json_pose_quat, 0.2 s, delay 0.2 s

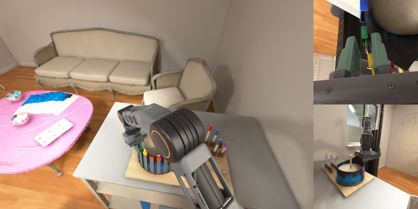R 393 328 952, -21 -24 -95, 76 -65 0, 20. Base. Camera 23 180 1574, 74 12 -66, 16 -99 0
{"arm": {"position": [0.393, 0.328, 0.952], "rotation": [0.067, 0.897, 0.411, -0.150], "gripper": 0.020}, "base": [0.000, 0.000, 0.000]}

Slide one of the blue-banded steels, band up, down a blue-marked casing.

{"arm": {"position": [0.402, 0.317, 1.010], "rotation": [0.070, 0.887, 0.431, -0.149]}}
